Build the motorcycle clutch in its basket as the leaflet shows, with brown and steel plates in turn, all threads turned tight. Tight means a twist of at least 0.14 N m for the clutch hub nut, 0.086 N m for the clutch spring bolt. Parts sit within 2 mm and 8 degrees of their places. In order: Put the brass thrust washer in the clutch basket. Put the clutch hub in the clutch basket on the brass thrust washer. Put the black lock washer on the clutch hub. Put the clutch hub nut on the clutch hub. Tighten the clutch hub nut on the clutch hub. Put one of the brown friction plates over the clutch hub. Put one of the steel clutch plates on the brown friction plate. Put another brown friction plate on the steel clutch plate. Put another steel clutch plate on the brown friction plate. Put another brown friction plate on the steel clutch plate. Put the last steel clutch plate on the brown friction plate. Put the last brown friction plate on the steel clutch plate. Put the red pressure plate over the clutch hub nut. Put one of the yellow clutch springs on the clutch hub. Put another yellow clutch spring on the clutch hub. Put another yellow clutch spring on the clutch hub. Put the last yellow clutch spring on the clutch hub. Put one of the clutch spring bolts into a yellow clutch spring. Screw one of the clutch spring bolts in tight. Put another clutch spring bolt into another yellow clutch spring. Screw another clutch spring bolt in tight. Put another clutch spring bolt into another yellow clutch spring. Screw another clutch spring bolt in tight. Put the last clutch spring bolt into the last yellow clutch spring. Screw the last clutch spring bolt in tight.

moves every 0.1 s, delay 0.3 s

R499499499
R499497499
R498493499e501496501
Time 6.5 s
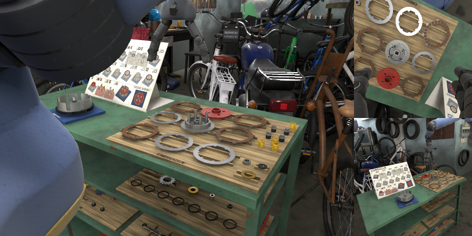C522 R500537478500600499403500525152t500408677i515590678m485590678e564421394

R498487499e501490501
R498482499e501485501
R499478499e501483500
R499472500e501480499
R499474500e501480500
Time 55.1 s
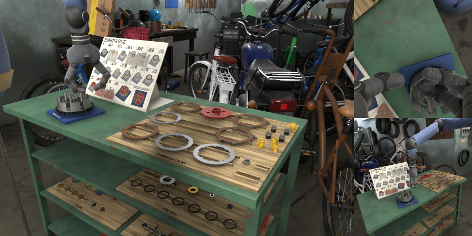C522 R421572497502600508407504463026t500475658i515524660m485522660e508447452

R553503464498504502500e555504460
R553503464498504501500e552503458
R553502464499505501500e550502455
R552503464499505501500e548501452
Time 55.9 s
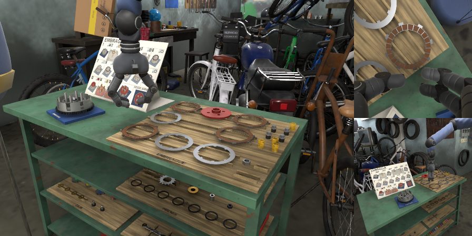C522 R466575467498600505403499476024t500476658i515523660m485522660e553448420

R552503464498504501500e536502439
R552503464499504501500e533502435
R553503464499505501500e529502433
R553504464498505501500e525502434
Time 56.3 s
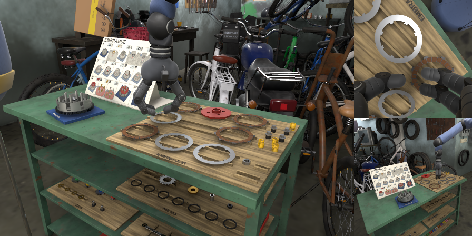C522 R488577452495600503402496482024t500476658i515523660m485522660e570448395

R552505465498504501500e521503435
R552505465498504501500e517504435
R552507465499504501500e513503437
R550507467499504500500
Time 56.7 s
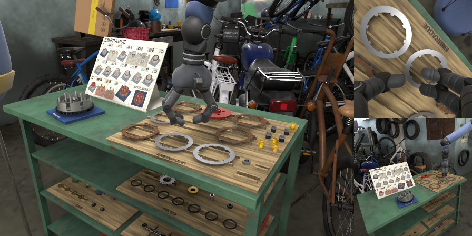C522 R511579437493600501401493489024t500476658i515523660m485522660e583449368

R545508470499504500500
R538509473
R530510478
R523511483
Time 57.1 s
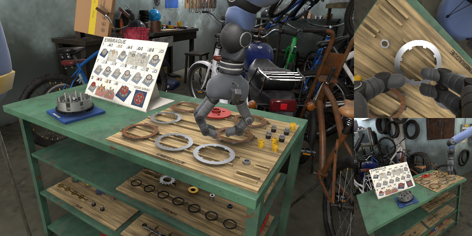C522 R532582423491600500401491494024t500476658i515523660m485522660e588450342

R515510489
R507508494
R502504497
hold
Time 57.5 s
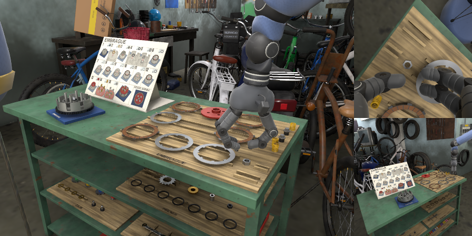C522 R545587415491600500400491496024t500476658i515523660m485522660e589452327

hold
hold
Rm500492503
Rm500485492
Rm500485492
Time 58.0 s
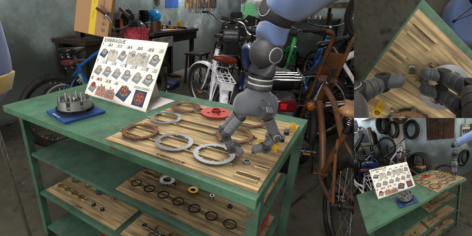C522 R546589414491600500400491496024t500476658i515523660m485522660e589452326

Rm500486491
Rm500487490
Rm500488490
Rm500488489
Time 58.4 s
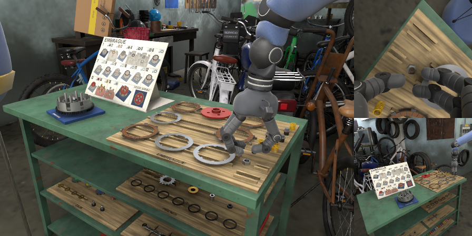C522 R546589414491600500400491496017t500476658i515523660m485508654e589452326

Rm500489489
Rm500490488
Rm500491488
Rm500492488
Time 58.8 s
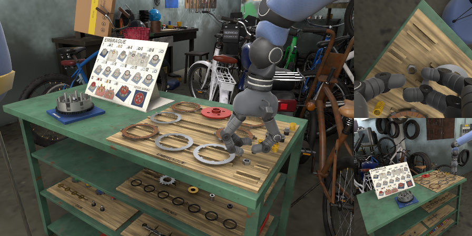C522 R546589414491600500400491496009t500476658i515523660m485493642e589452326

Rm500492490
R499500500m500498496
R498508500m500498497
R498516500m500498498
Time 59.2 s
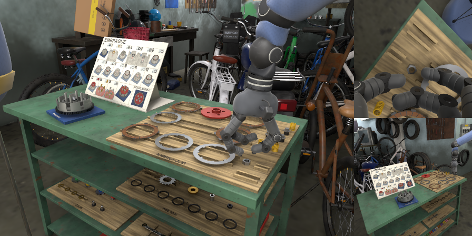C522 R546589414491600500400491496003t500476658i515523660m485481626e589452326

R498518499
R499513500m500498498e500501507
Rm500498498
R499500500m500498498
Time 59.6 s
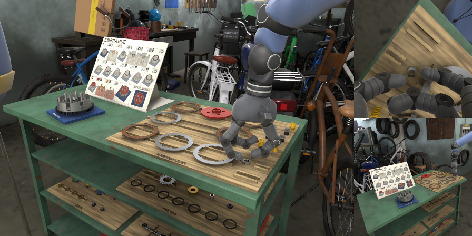C522 R546594414491600500400491496002t500476658i515523660m485479623e589453328

Rm500498498
Rm500498498
Rt500497503i500498501
hold
Rt500502503i500495498
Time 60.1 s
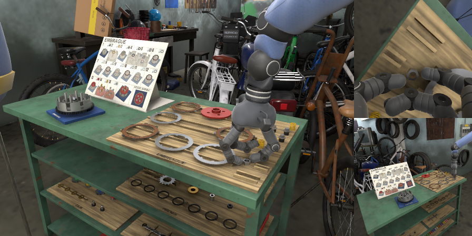C522 R546597414492600500400492496000t500477657i515523660m485476620e589453330

Ri500495498
Rt500503502i500495498
Rt500502501i500496498
Ri500496498
Ri500496499
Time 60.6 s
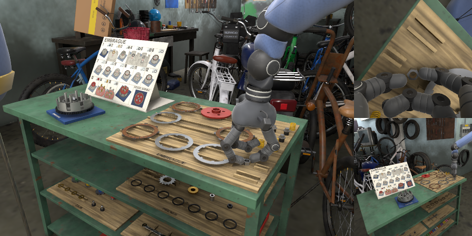C522 R546596414492600500400492496000t500478659i515518659m485475619e589453330

Ri500496499
Ri500496498
hold
hold
hold
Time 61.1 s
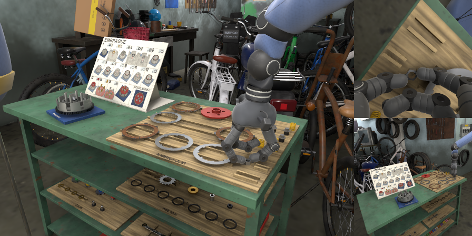C522 R546596414492600500400492496000t500479659i515515658m485475619e589453330

R498500498
R498496498
R498491498t500501500
R498484499
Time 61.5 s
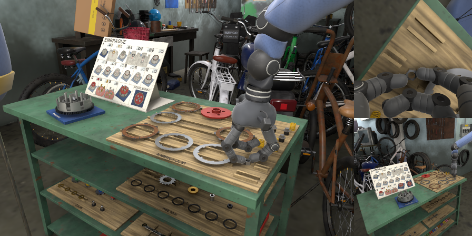C522 R546596414492600500400492496000t500479659i515515658m485475619e589453330

R498479500
R498479500
R499483500i500498499
R499490499
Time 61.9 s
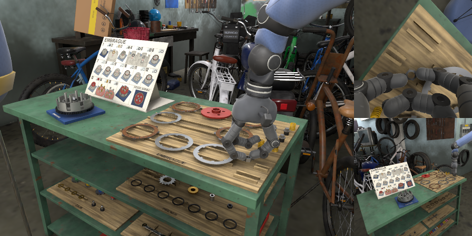C522 R546592414491600500400491496000t500479660i515514658m485475619e589453328

hold
hold
hold
R493490503
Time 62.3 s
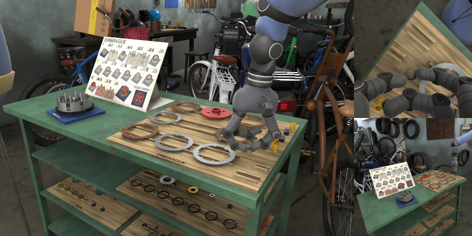C522 R546587414492600500400492496000t500479660i515514658m485475619e589452325

R486481508
R475478516500499500500
R465481523500497500500e499493535
R454484529499496499500
